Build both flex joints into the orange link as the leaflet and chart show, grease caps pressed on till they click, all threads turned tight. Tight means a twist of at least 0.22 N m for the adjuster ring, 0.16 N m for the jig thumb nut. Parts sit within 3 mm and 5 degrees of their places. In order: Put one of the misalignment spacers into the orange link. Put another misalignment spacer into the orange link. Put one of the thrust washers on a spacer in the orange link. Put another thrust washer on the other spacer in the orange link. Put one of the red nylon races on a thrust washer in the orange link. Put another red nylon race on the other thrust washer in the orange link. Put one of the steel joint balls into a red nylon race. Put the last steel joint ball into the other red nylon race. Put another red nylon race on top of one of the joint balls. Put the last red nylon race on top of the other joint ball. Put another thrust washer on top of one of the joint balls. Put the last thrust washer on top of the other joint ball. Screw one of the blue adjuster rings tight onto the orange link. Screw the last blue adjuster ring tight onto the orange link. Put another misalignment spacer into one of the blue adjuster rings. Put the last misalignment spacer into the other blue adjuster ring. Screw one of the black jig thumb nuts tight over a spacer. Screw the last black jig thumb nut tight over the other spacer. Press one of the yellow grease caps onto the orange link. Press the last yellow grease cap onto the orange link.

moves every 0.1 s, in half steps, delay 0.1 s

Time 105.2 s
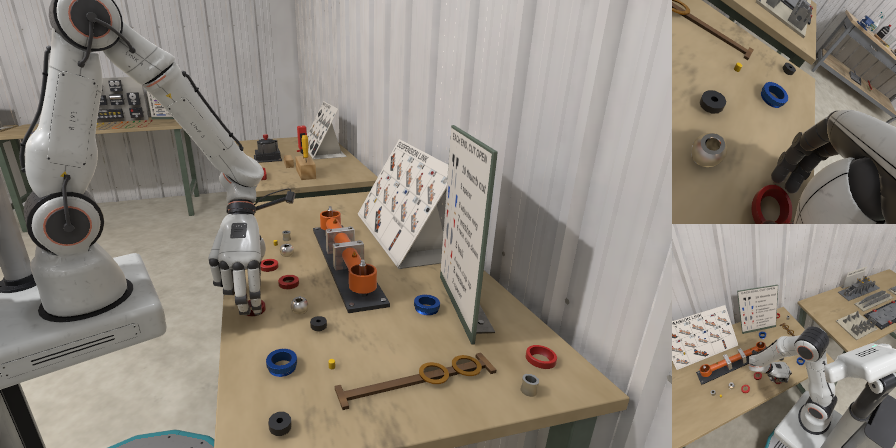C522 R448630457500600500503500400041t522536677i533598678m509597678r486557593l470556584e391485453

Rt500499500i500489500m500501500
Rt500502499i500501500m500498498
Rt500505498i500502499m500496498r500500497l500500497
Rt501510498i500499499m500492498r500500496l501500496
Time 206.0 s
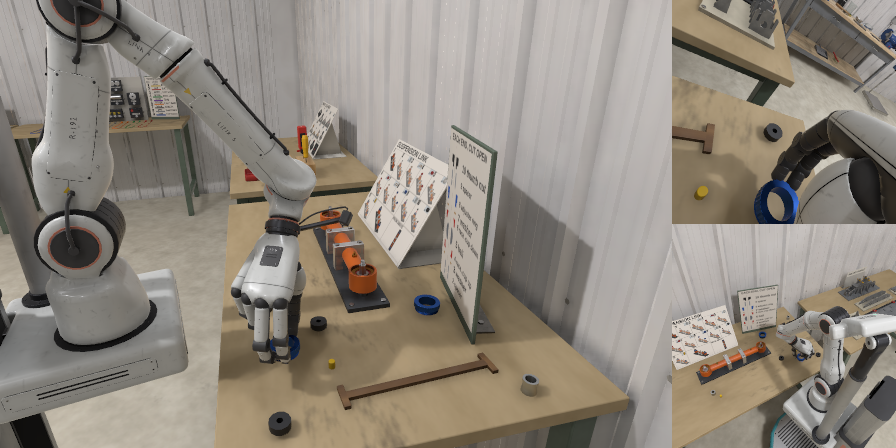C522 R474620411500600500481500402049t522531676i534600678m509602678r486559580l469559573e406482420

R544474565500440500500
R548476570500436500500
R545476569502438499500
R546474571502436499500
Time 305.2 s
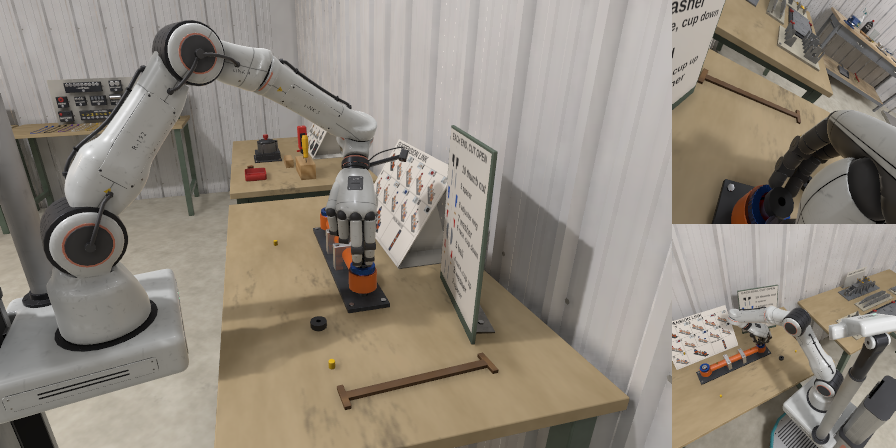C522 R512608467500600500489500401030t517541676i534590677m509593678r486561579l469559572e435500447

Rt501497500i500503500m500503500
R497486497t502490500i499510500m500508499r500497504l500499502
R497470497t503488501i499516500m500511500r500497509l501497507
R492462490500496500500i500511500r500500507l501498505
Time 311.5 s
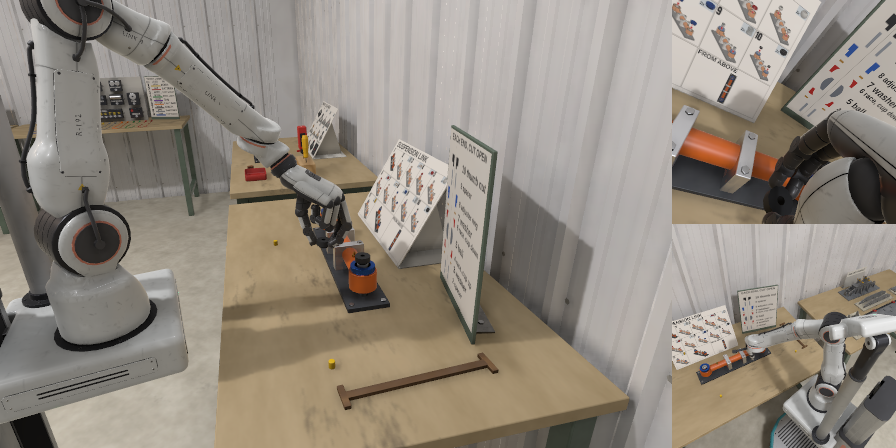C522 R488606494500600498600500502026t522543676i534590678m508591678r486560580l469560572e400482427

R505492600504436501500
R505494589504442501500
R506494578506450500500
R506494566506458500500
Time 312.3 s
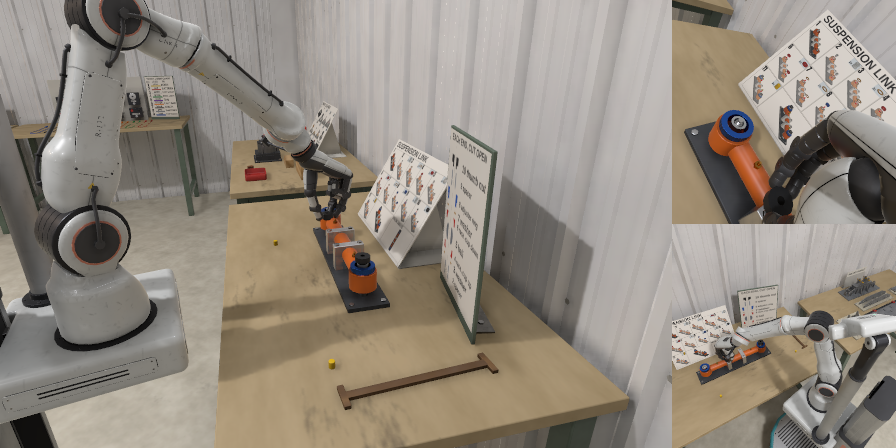C522 R490604527500600498574501567026t522543676i534590678m508591678r486560580l469560572e410486436

R504498554503466501500
R503496558503464501500
R503496564504460501500
R503496571504454501500
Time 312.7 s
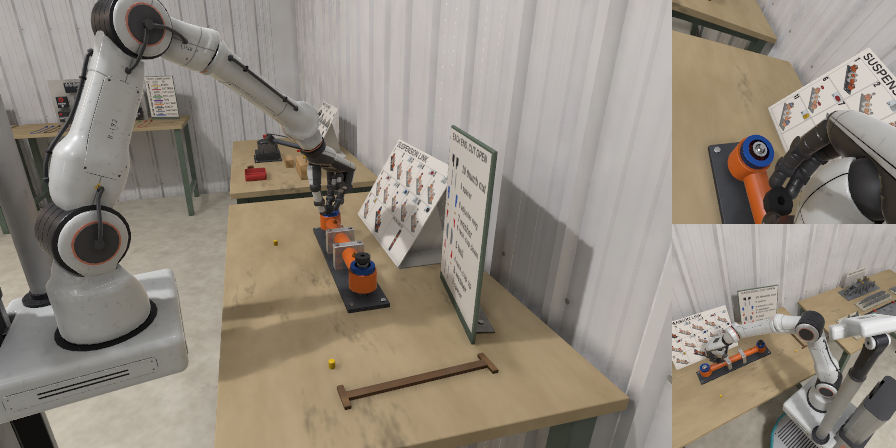C522 R491603541501600498551502586026t522543676i534590678m508591678r486560580l469560572e418491445

R504498579505450502500
R505502568505458502500
R502508550505468502500
R500506523503484503500
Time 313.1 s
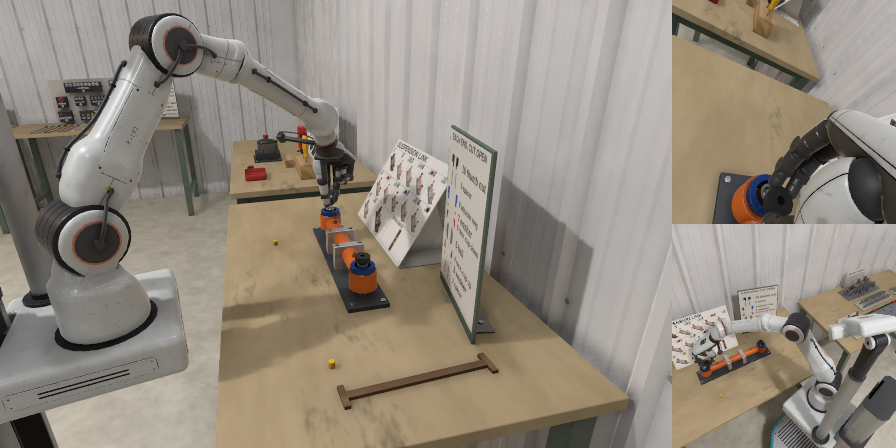C522 R491603556501600498522501598026t522543676i534590678m508591678r486560580l469560572e425498453

R502502506503496501500
hold
hold
R499500496503502501500
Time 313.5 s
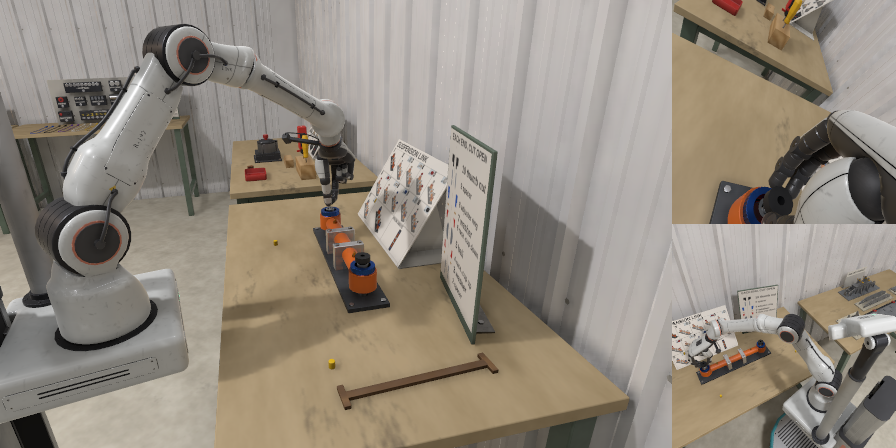C522 R492604560500600499514501599026t522543676i534590678m508591678r486560580l469560572e428501456

R499498496
R499498498
R500502500
R500506500
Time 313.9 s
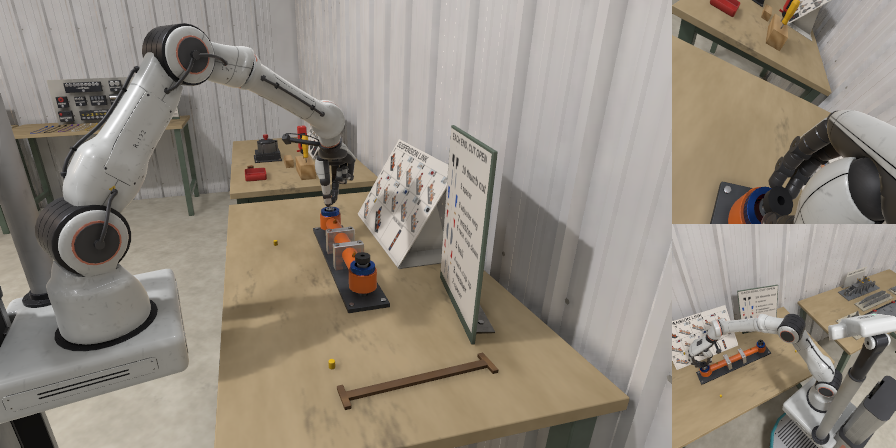C522 R492604560500600500515500599026t522543676i534590678m508591678r486560580l469560572e428501455

R500508500
R499506498
R499506496
R499504498
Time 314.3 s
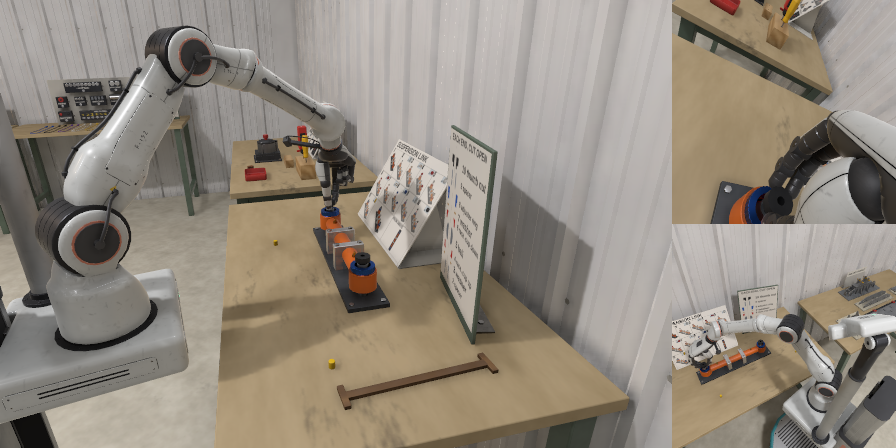C522 R492606560500600500515500599026t522542676i534590678m508590678r486560580l469560572e428501456

hold
hold
R499502496500512500500
R499502496500528500500
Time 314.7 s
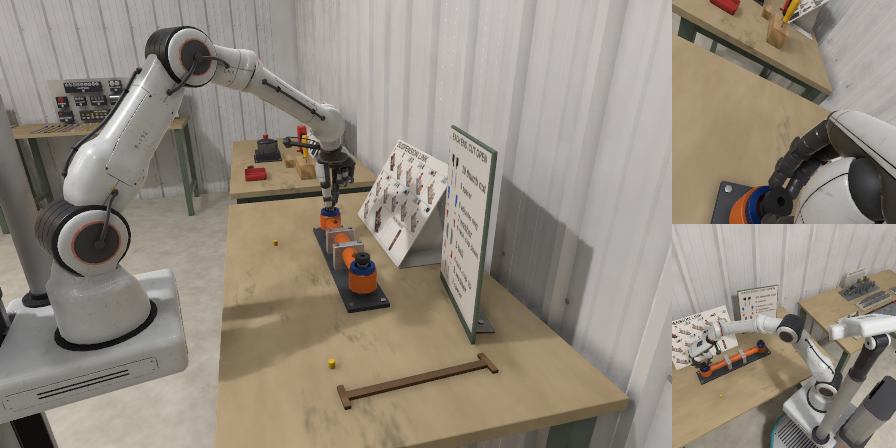C522 R492607560500600501518499598026t521542676i534589678m508589677r486560580l469560572e428501456

R499502496497538499500
R499502496497540499500
R499502496499540498500
R496500495499538498500
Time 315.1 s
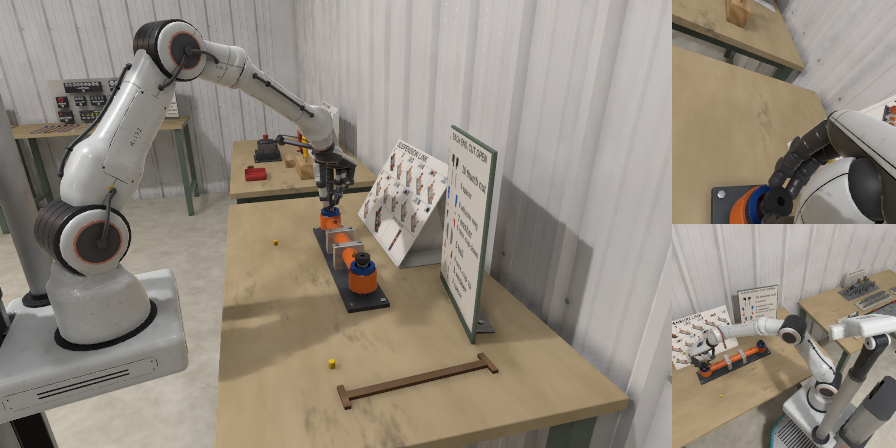C522 R492607560499600500543500590026t521542676i534589678m508589677r486560580l469560572e424499455

R496500495499536498500
R497502497497534499500
R499500496497534499500
R497500497497536499500
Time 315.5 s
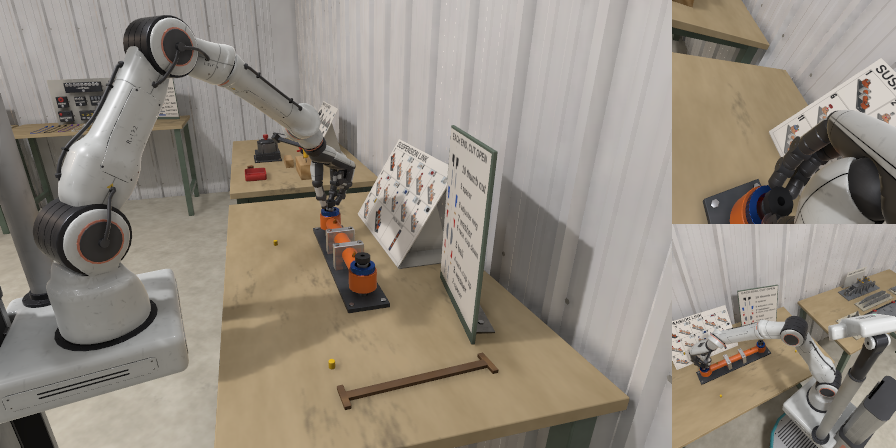C522 R492607560499600501566500576026t521542676i534589678m508590677r486560580l469560572e420497456

R496500495497540499500
R498500494497544499500
R499500496497544499500t502516496i498491497m501492497r500501499
R499500496497540499500
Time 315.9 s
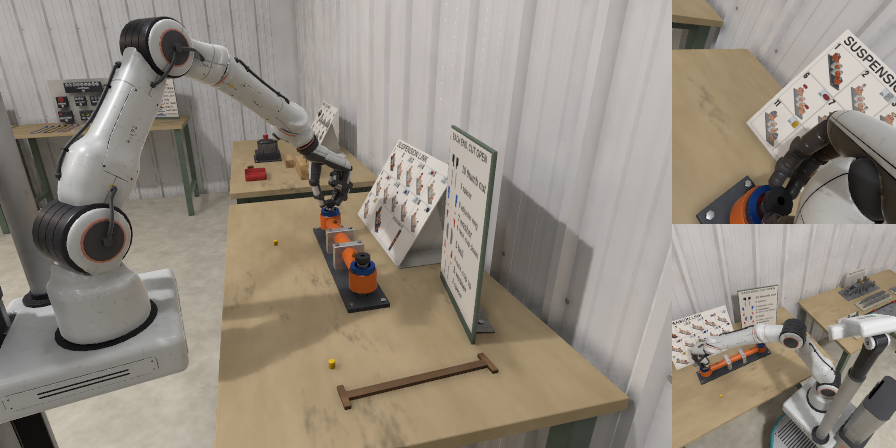C522 R492607560499600501588500548026t521543676i534590678m508590678r486561580l469560572e417498459

R499500496497528499500
hold
hold
R498498494t501516496m500493497
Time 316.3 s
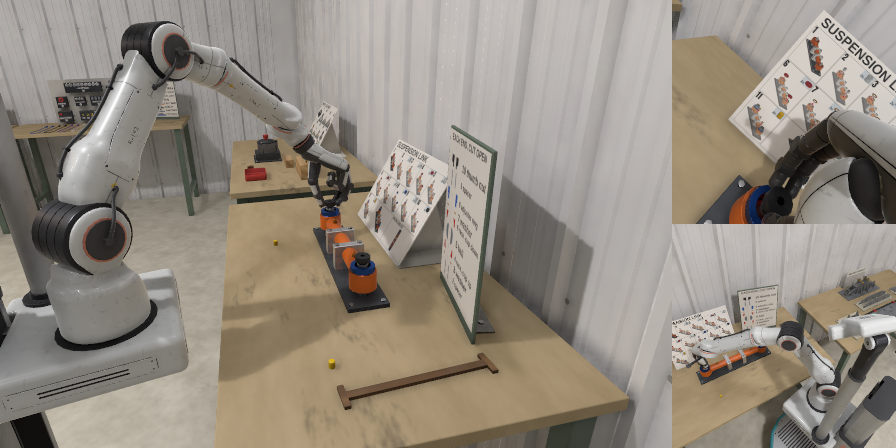C522 R492607560500600500593500537026t521542676i534589678m509590677r486561579l469560572e416499461

Rt501508498i499496499m500497499
Rt500499500i500499500m500499500
Ri500501500m500501500
Rt500498500i500501500m500501500
Rt500498500i500502500m500502500
R501500497t500497500i499503500m500503500
R511498502t500494500i499507500m500508500r500499502l500500503
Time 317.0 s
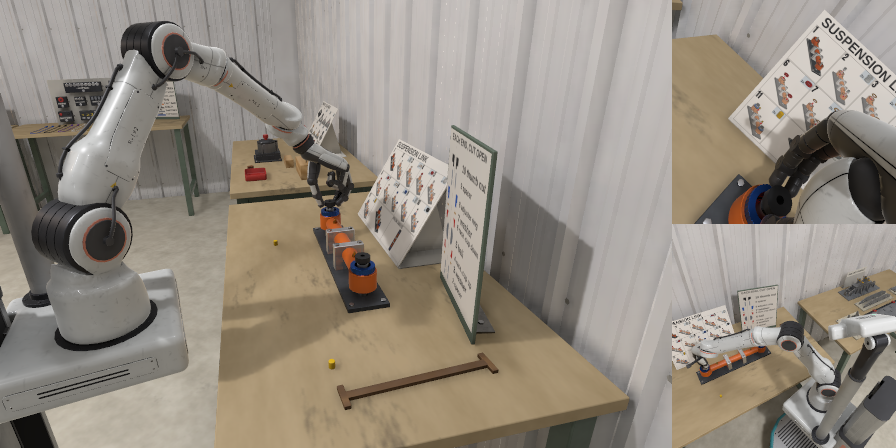C522 R492607560500600500593500537033t522539676i534593678m509593678r486561579l469560572e416499461

R521496512t500494500i500507500m500506500r500497509l501497507
R520498527i500504500r500498506l502495506
R515498537l501498506
R523498536r500498505l500501504
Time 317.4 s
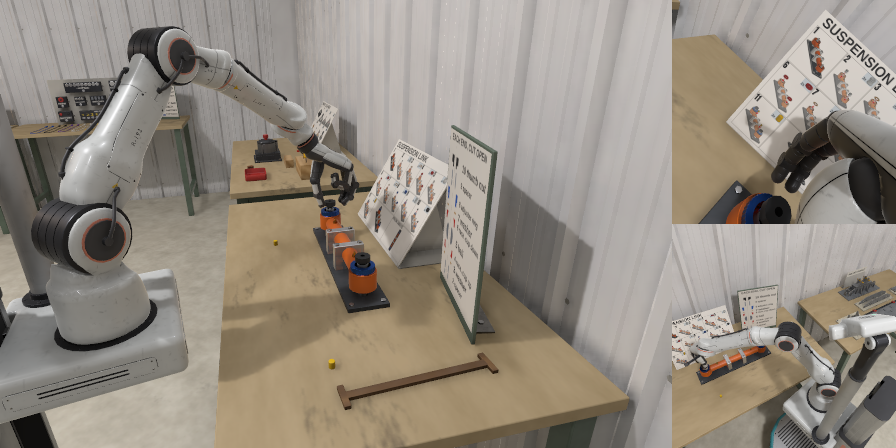C522 R495607563499600500593501537052t519527677i533600678m509599678r486558586l469556578e419502464

R539498522t502511499r500497505l500501504
R550496498t499513499r500498504
R548496473t495513498r500500503
R526498453t491508499r500501502l501499501
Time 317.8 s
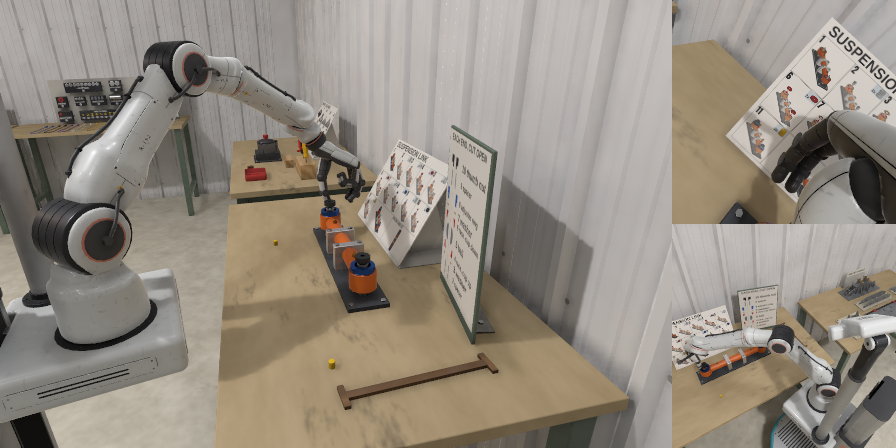C522 R501607568499600499593501537047t529531677i533600678m509600678r486556591l469557583e422507468

R498498446t489501500r500501502
R469500458t492495501r500501501l501499501
R455502475t495491501
R451502500t499488502
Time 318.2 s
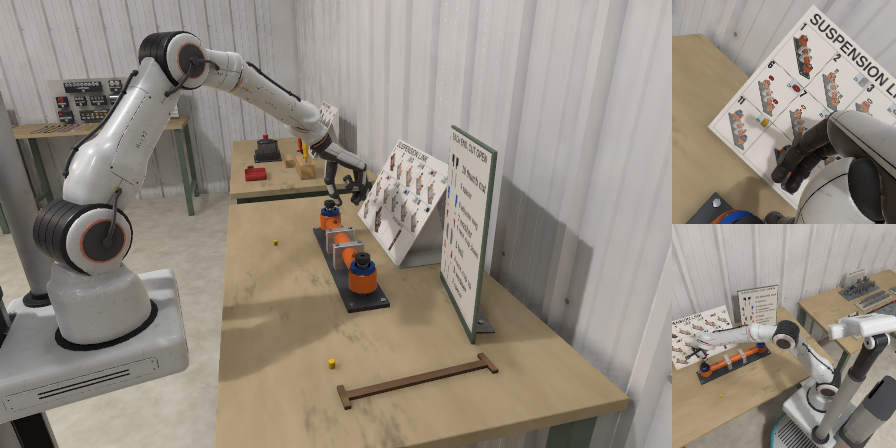C522 R502607559500600500593500537034t517545675i533600678m509600678r486557594l470555584e420501461

R457500521t503487502
R473498539t507490502
R497498546t511497501
R521498537t511504500
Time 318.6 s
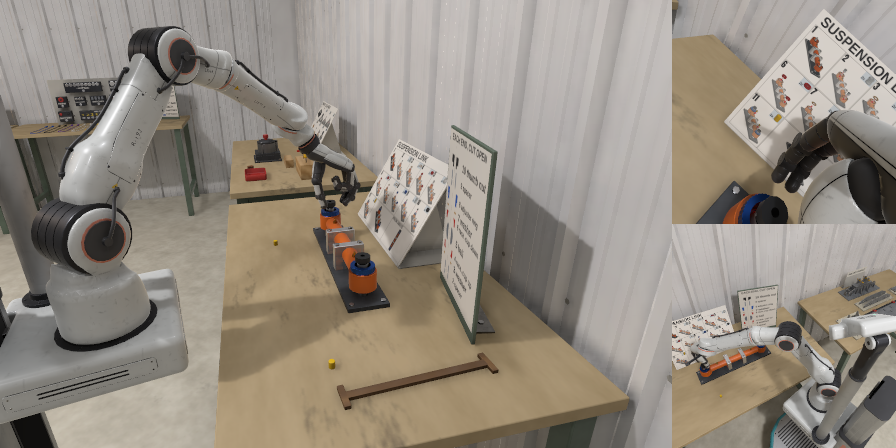C522 R495607562500600500593500537052t513526677i533600678m509600678r486557594l470555585e419502463

R539498522t508509500
R550496498t503512499
R547496475t498513499
R525498455t494510499
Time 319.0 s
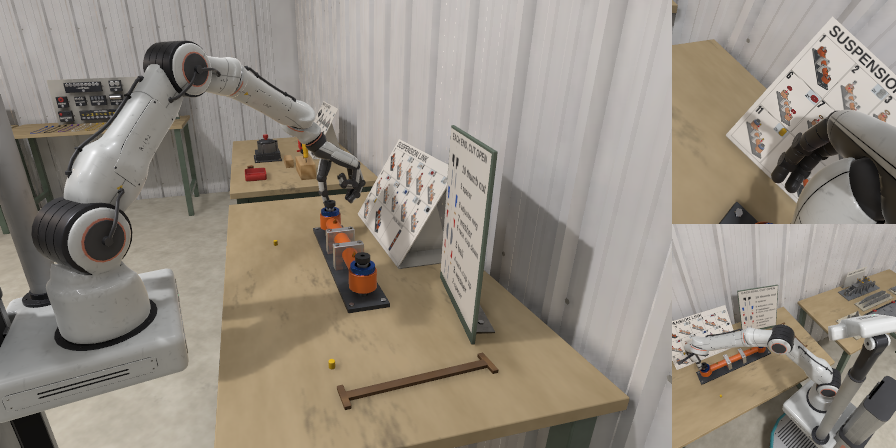C522 R503607568499600500593501537049t533530677i533600678m509600678r486557594l470555585e423507468

R497498444
R471500453t489496500
R454504471t490489502
R449504501t493484503
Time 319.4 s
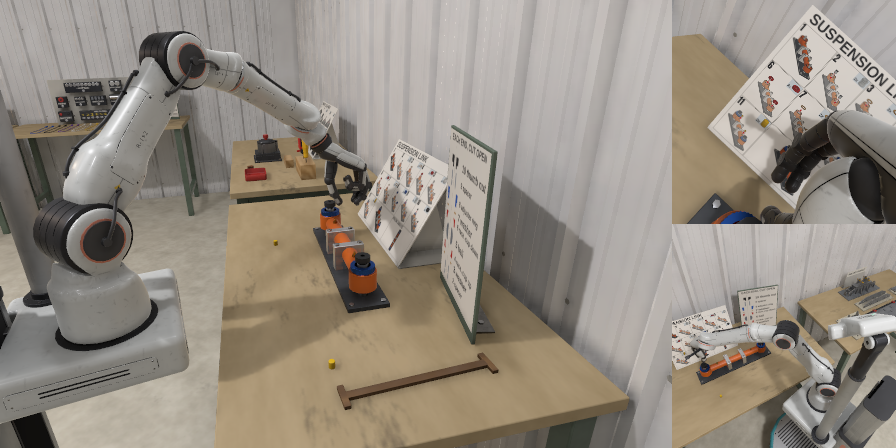C522 R504607559500600500593500537030t524548674i533600678m509600678r486557594l470555585e422502462

R453502523t499482503
R471502540t506486502
R497500546t510495501
R521498537t510502500
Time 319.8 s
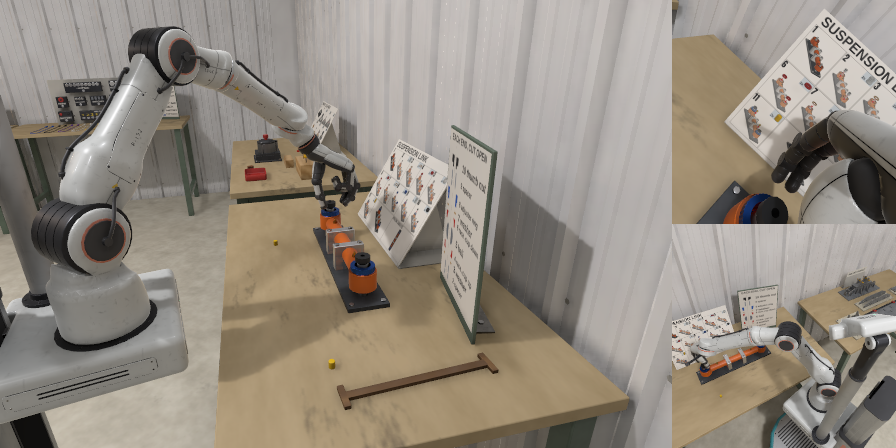C522 R495607562500600500593500537053t513526677i533600678m509600678r486557594l470555585e419502464

R539496522t508507500
R548496498t504511499
R546496474t499514499
R524498454t494512499
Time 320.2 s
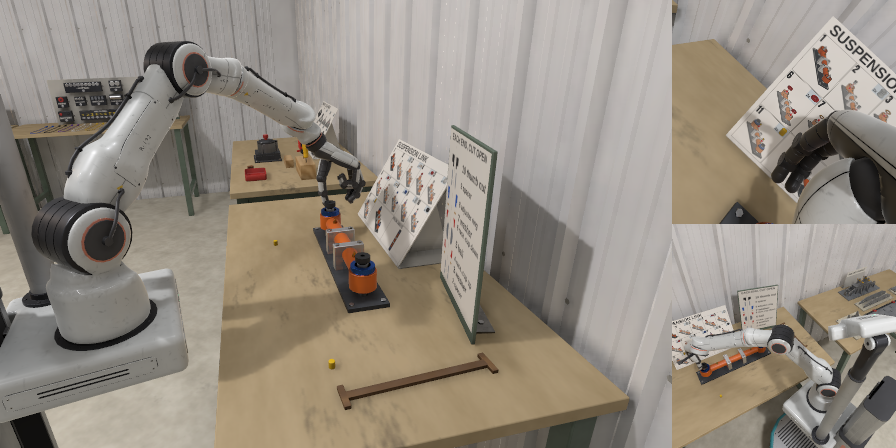C522 R502608568499600500593501537052t532527677i533600678m509600678r486557594l470555585e423507468

R501498442t487509499
R473498452t488497501
R454504471t488489502
R449504499t493485503
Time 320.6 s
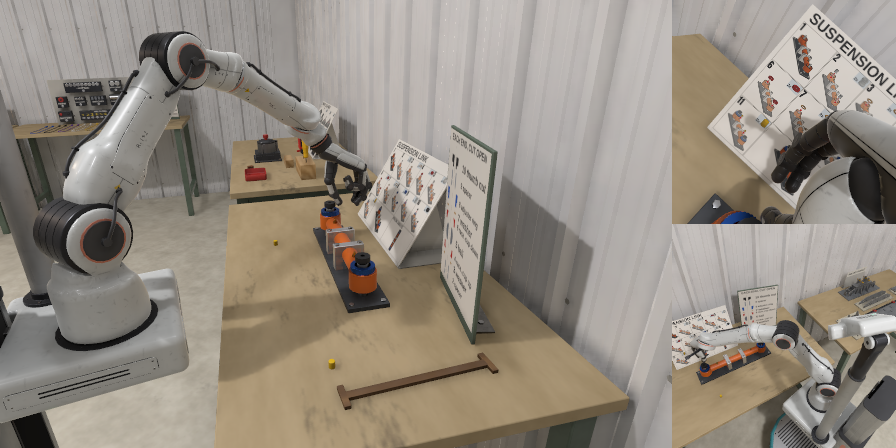C522 R504607559500600500593500537031t523547674i533600678m509600678r486557594l470555585e422502463

R452504519t498483503
R458500514t505488502
R468498500t508494501
R482496491t506500500
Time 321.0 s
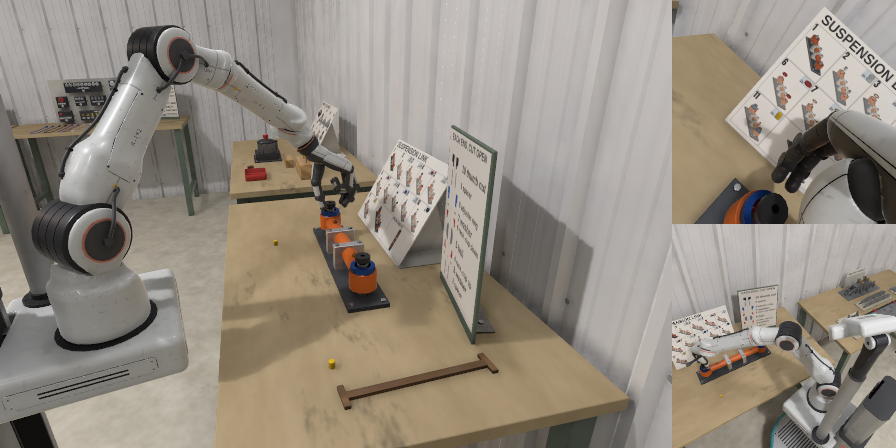C522 R494608561500600500593500537049t515530677i533600678m509600678r486557594l470555585e418500462

Rt504504500
R497498497
Rt501504500
R499498503
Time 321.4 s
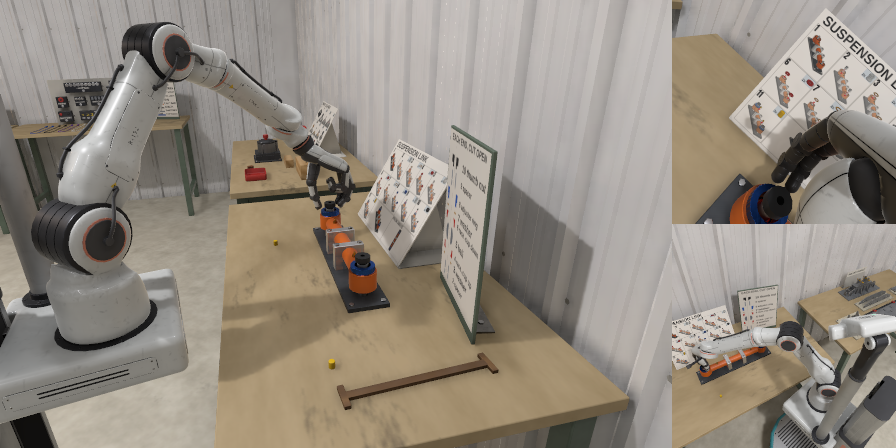C522 R492608560500600500593500537047t521532677i533600678m509600678r486557594l470555585e416499461

R508498529
R519498555
R538500555
R557498535
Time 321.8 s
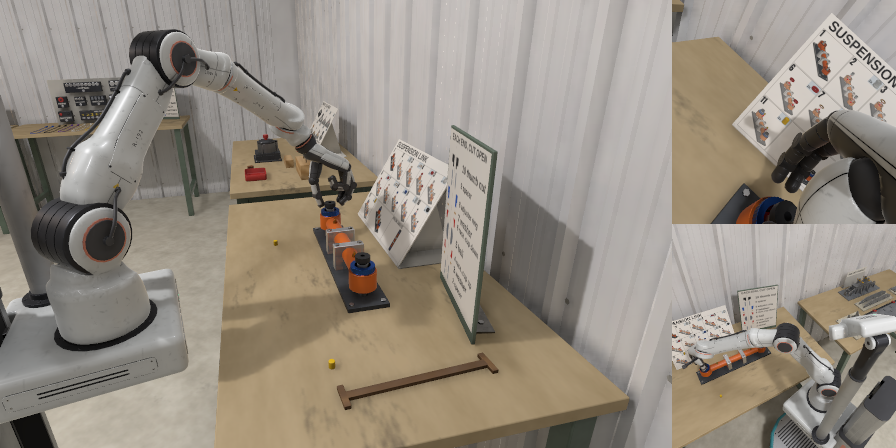C522 R494608566500600500593501537046t521533677i533600678m509600678r486557594l470555585e419504466

R566496496
R561496462
R524496441
R484496436
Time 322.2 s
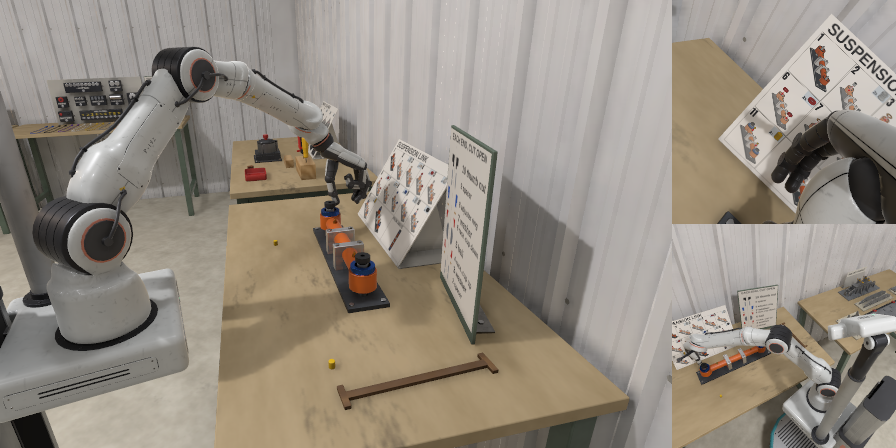C522 R508608566499600499593501537045t522534677i533600678m509600678r486557594l470555585e425507467

R456496452
R447500474t499492501
R446502504t502489501
R453500525t506489501
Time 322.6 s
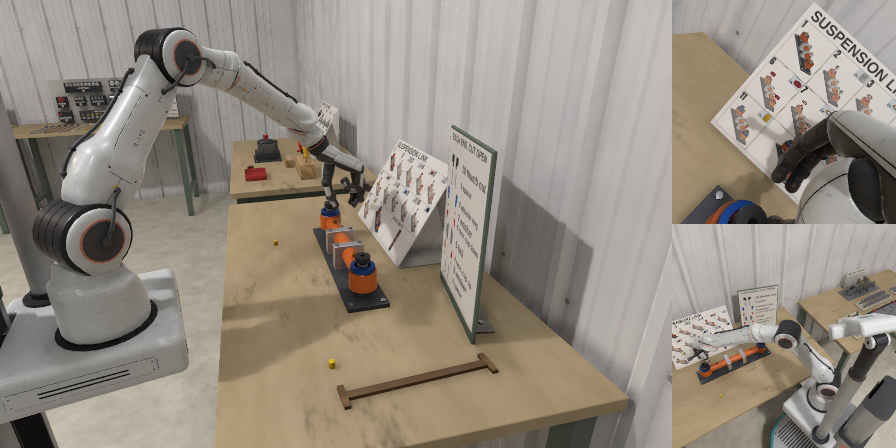C522 R500608558500600500593500537041t515538676i533600678m509600678r486557594l470555585e419501462

R467498545t510494501
R487498555t509500500
R521498550t506503500
R551498531t500504500
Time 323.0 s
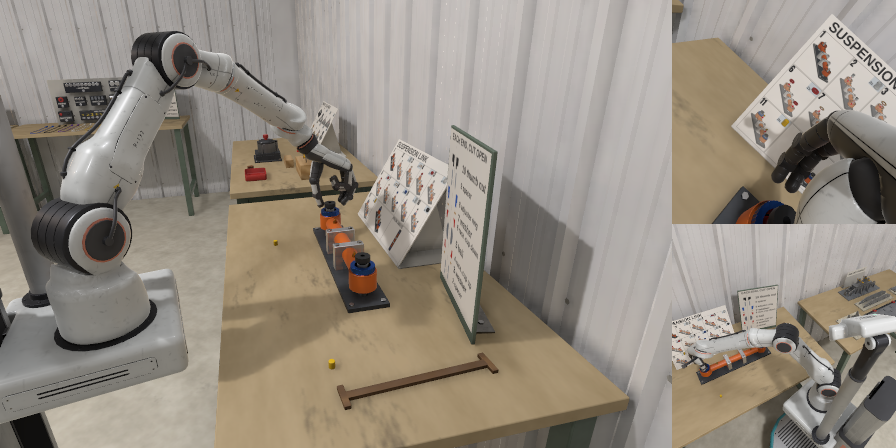C522 R495608568500600499593500537050t524528677i533600678m509600678r486557594l470555585e420506468

R564498497t497504500
R560498465t497504500
R524494441
R483496434t498500500
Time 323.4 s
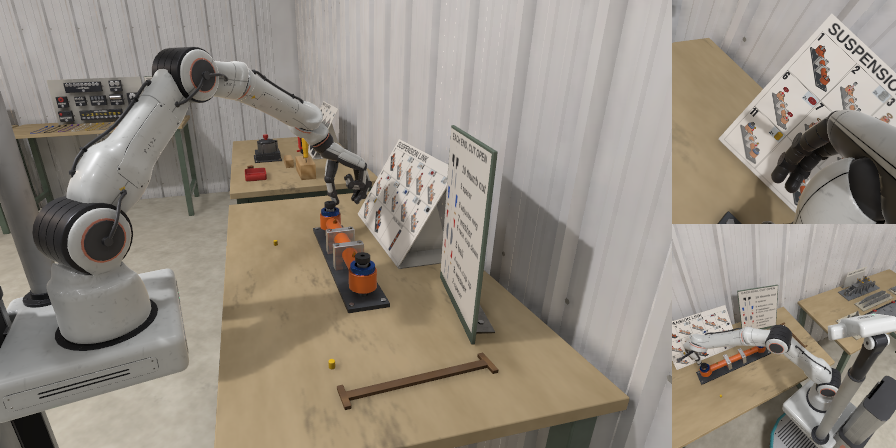C522 R507608568499600499593501537045t523533677i533600678m509600678r486557594l470555585e425509469

R456496452
R447502476t499492501
R446502504t502490502
R453500525t506490502
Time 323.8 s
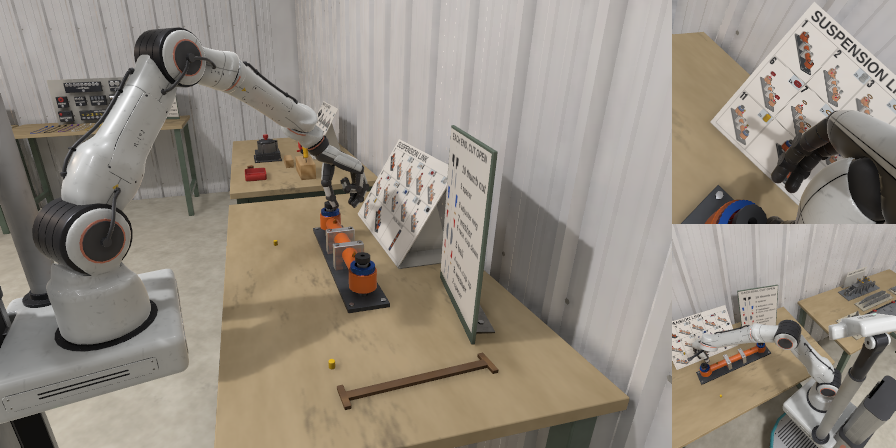C522 R501608558500600500593500537040t516539675i533600678m509600678r486557594l470555585e421501462

R469498545t509495501
R487498555t509501500
R521498550t507505499
R549498532t501504500
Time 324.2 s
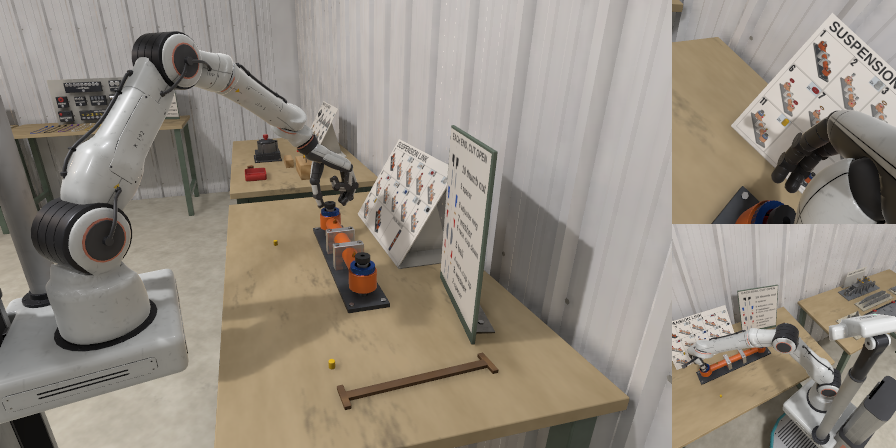C522 R494608567500600500593500537051t522528677i533600678m509600678r486557594l470555585e419504466

R564496497t498504500
R559496463t497503500
R524496441
R484496436t498500500
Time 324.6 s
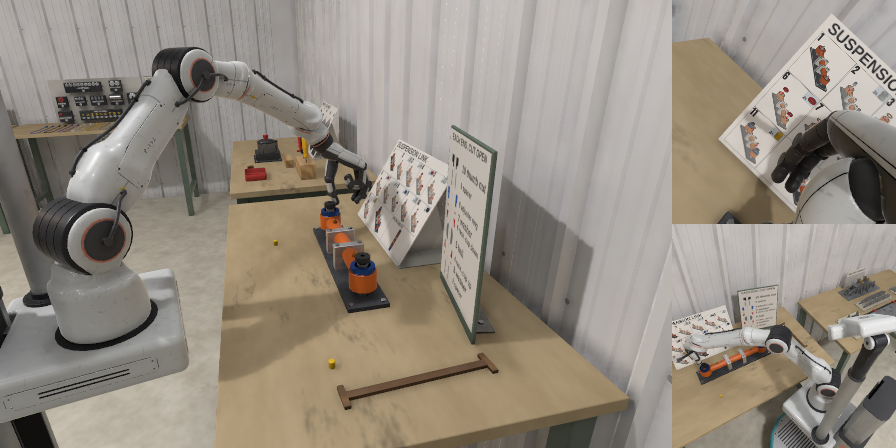C522 R506608568499600499593501537045t523533677i533600678m509600678r486557594l470555585e425509469

R456496454
R445500475t499493501
R446504502t502489502
R449502518t504484503
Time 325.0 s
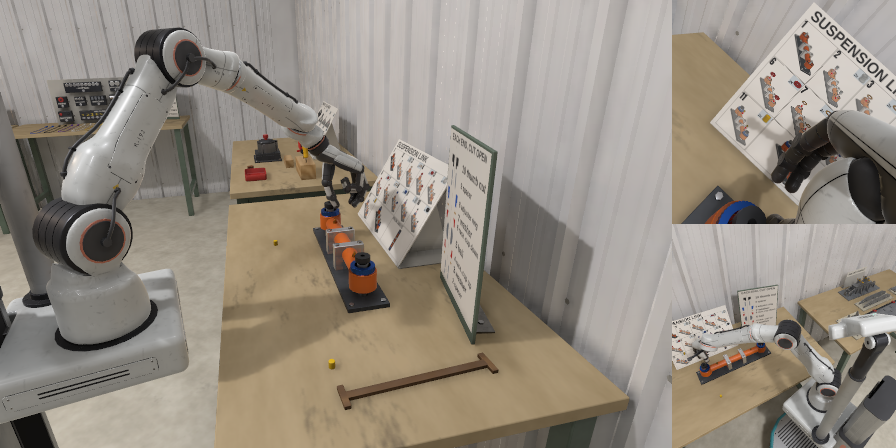C522 R501608558500600500593499537034t517545674i533600678m509600678r486557594l470555585e421501462

R450504513t509478504
R453502504t512478504
R476496498t510493501
Rt501504500
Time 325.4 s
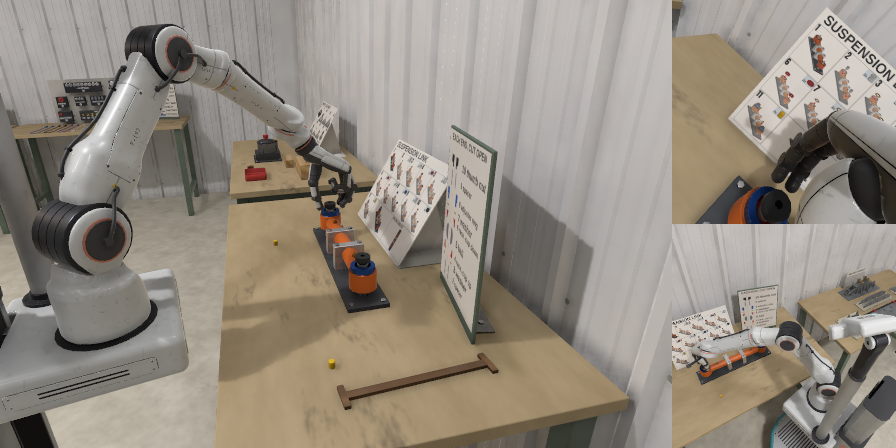C522 R492608560500600500593500538052t521527677i533600678m509600678r486557594l470555585e417500462

R501500496t499508499
hold
hold
hold
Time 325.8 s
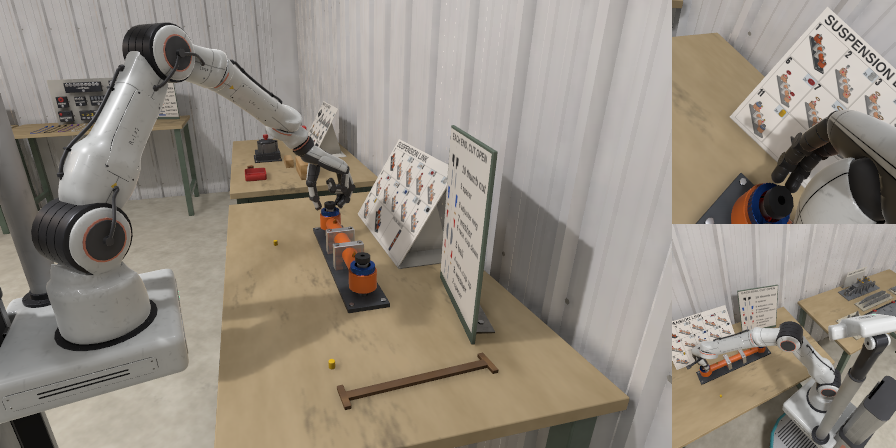C522 R492608560500600500593500537047t522532677i533600678m509600678r486557594l470555585e417500462

R499496496t500501500
hold
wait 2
Rt500505500i500495500m500495500
hold
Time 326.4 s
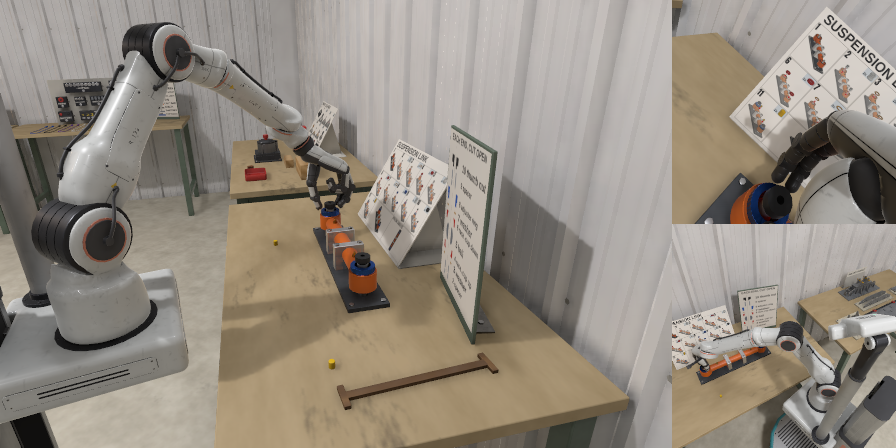C522 R492608560500600500593500537043t522534677i533599678m509598678r486557594l470555585e417499462

R499496498t500505500i500495500m500495500
Rt500505500i500495500m500495500
Ri500495500m500495500
Rt500505500i500495500m500495500
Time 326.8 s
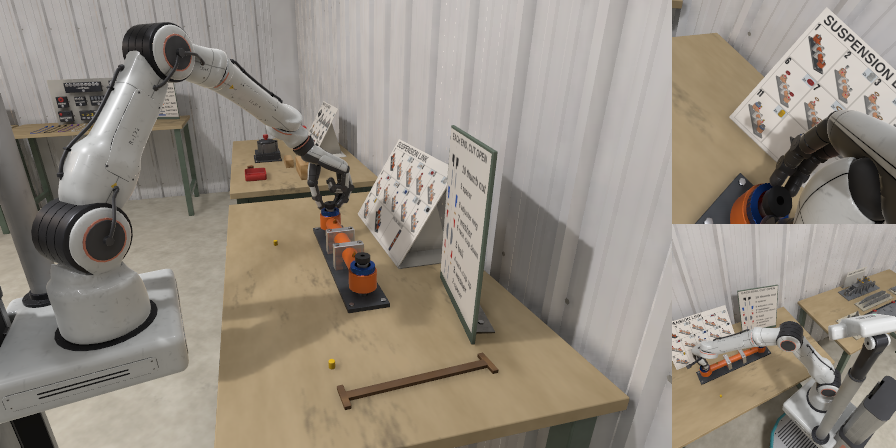C522 R492608560500600500593500537031t522540677i533592678m509592678r486557594l470555585e417499462

Rt500501499i500499499m499499499
Rt500511497i499494498m499494497r500501498l500500498
Rt501522493i499489496m499489495r500500496l500500496
Rt502529491i498485496m500486495r500500496l501500496
R499496496500506500500t502521494i498489497m500490497r500500496l501501496
